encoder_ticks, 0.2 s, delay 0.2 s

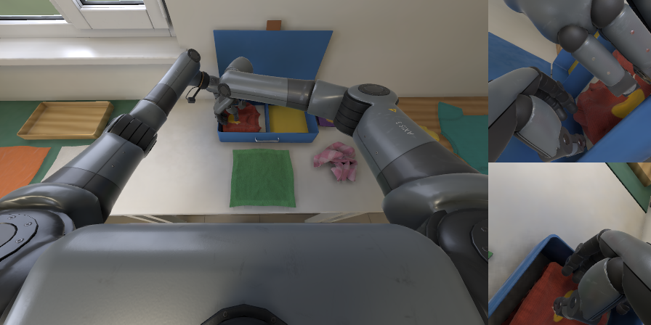R joints 71 24 -76 76 81 -60 -28, 596 59 86, 10 -28 -95, 1 96 -28, 30, tips 17 23 123, 26 70 124, 6 70 124, -15 70 121. L joints 55 21 -29 45 92 -65 -91, 714 65 84, 27 -27 -92, 6 96 -27, 30, tips 17 -23 124, 26 -70 125, 6 -70 124, -15 -71 121. Torso joints 671. Base. Head 0 63. Camera 113 0 626, 45 0 -89, 0 -100 0
2861,2326,1186,2912,2966,1367,1725,30,17,23,123,26,70,124,6,70,124,-15,70,121,2679,2287,1720,2560,3099,1305,1018,30,17,-23,124,26,-70,125,6,-70,124,-15,-71,121,671,0,0,2048,2047,2764

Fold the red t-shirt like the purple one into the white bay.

2862,2328,1187,2915,2966,1365,1726,30,17,23,123,26,70,124,6,71,124,-15,70,121,2677,2290,1720,2565,3098,1304,1021,30,17,-24,124,25,-71,125,6,-70,124,-15,-71,121,671,0,0,2048,2047,2764
